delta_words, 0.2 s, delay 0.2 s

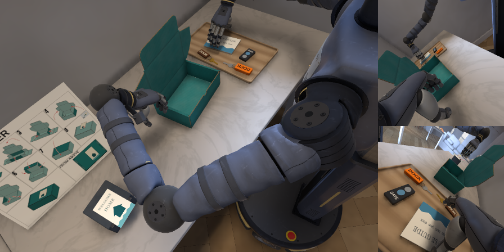R 67 759 963, -4 100 -3, -51 -5 -86, 96, tips 15 -25 116, 21 117 117, 4 119 118, -13 119 114, -28 115 94. L -193 643 454, 1 100 0, -65 1 -76, 54, tips 15 -12 125, 21 -81 125, 4 -81 126, -12 -81 121, -28 -84 110. Base. Camera 811, -11 84 53, 99 13 0

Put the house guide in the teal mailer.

R down 34 near 1 tipaway 0t500502501i501499500m500499501r500500501l500500500 L right 0t500500500i500501500m500500500r500501500l500500500 B500500500
